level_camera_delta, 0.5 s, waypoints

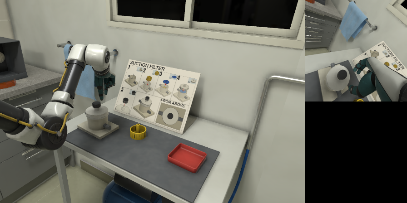R -203 378 867, 1 100 1, -4 -1 100, 42, tips 15 18 125, 24 75 126, 6 75 125, -10 40 66, -22 39 60. Base. Camera 568, 2 42 91, 100 -4 0

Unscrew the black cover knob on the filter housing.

R478501508499496501499t500500500i500499500m500500500r500500499l500500500
